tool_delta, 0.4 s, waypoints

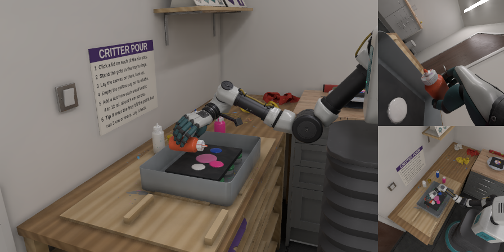R -32 409 1034, -60 77 -23, -35 -50 -79, 42, tips 16 17 124, 21 74 125, 4 74 126, -13 73 121, -28 71 109. Base. Camera 568, -1 32 95, 100 4 0

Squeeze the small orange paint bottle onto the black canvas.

R501499502489451474486t500516498i500493499m501493499r500499500l500500500 B500500500
